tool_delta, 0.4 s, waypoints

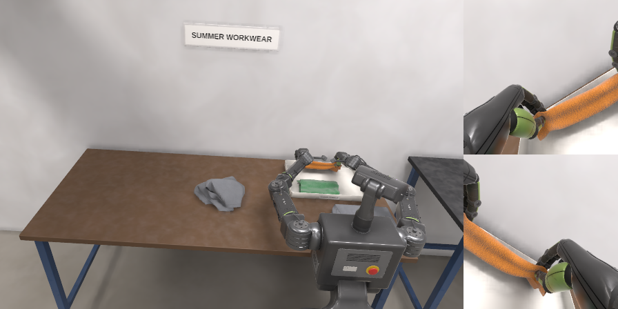R 666 1072 1693, -7 90 44, 4 -44 90, 0, tips 15 45 122, 20 59 126, 4 59 126, -13 53 122, -28 54 110. L 480 1068 1709, 12 90 42, -4 43 -90, 0, tips 12 -46 121, 21 -59 126, 3 -61 127, -12 -52 122, -27 -54 110. Base. Camera 1154, 2 52 85, 100 -5 0

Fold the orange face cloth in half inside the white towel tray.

R498477504516499502500t505531481i500476490m500488494r500500499l500500500 L499524505484500499500t508468481i499524489m502516493r500500500l500500500 B500500500
